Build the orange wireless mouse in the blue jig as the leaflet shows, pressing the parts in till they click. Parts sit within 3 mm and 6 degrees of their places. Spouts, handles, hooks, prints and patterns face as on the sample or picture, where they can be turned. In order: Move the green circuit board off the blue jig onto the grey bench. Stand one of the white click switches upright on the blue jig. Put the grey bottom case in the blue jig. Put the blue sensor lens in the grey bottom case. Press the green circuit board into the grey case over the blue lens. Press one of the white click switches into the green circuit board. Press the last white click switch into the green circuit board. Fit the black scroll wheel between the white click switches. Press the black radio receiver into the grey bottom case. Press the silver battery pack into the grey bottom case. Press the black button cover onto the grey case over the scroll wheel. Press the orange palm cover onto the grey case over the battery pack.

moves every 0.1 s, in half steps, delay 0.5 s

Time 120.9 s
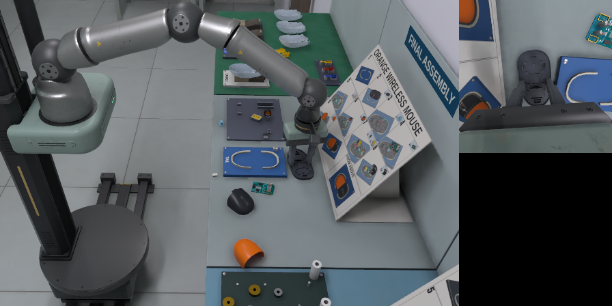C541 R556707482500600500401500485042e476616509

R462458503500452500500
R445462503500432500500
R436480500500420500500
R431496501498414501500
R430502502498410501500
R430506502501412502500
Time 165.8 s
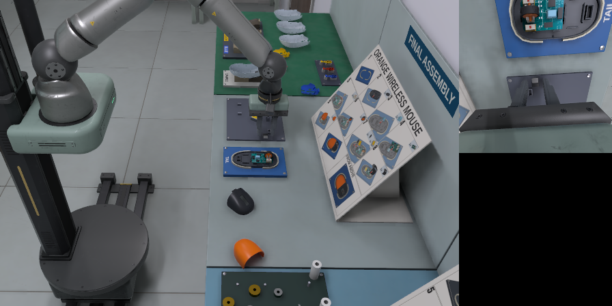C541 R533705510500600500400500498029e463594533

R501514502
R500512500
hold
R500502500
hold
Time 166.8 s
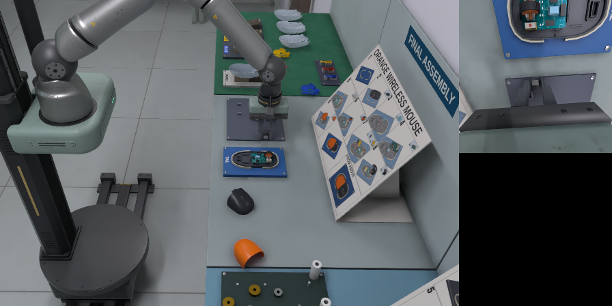C541 R533708511500600500400500498022e464595533

hold
hold
hold
R500500500500500500490
hold
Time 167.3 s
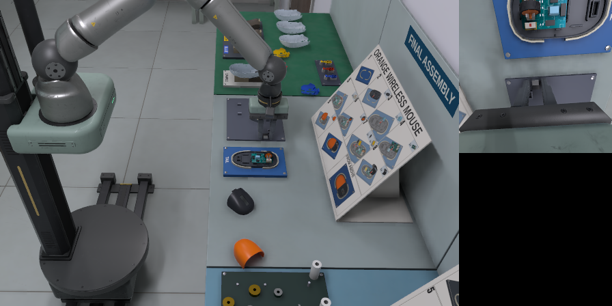C541 R533708511500600500400500498022e464596533

hold
R497494500
R493484500
R487482502
R480492502
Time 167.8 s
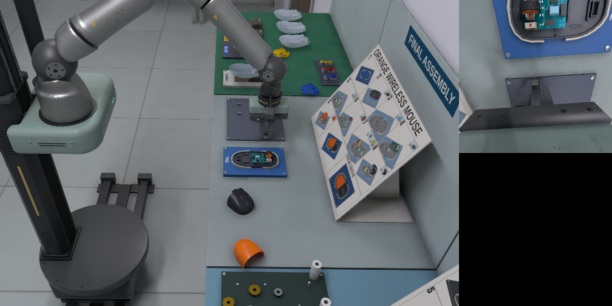C541 R533708511500600500400500498014e464596533

R477502502
R481510501
R490510500
hold
hold
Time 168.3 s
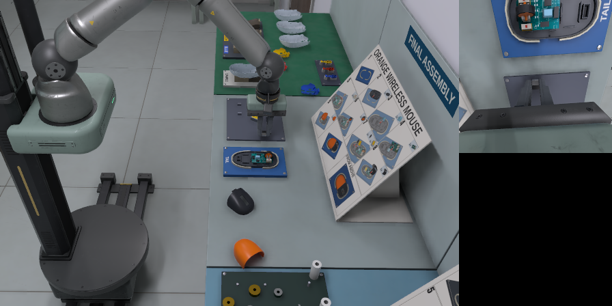C541 R531705511500600500400500498014e462593534

hold
hold
hold
hold
R500504500
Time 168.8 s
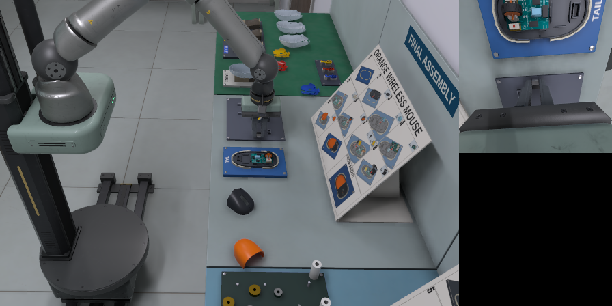C541 R528707511500600500400500498014e461591534

R500506500
R500506500
R500506500
hold
hold
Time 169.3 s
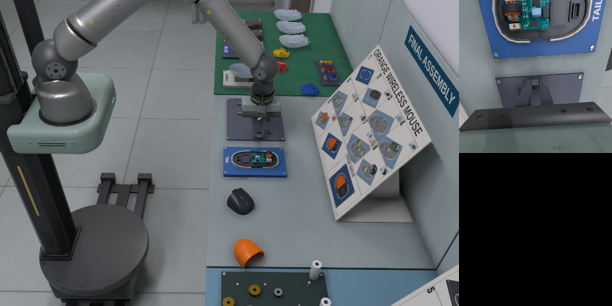C541 R528707511500600500400500498014e461591534

hold
hold
hold
hold
hold
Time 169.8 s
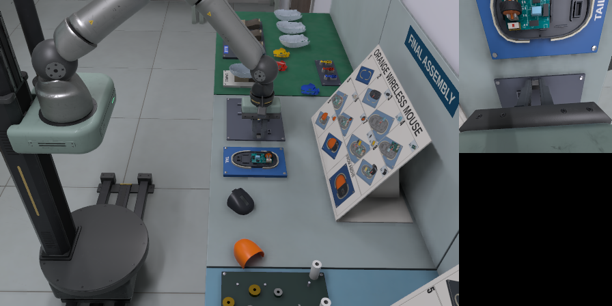C541 R528708511500600500400500498014e461592534

hold
hold
hold
hold
hold
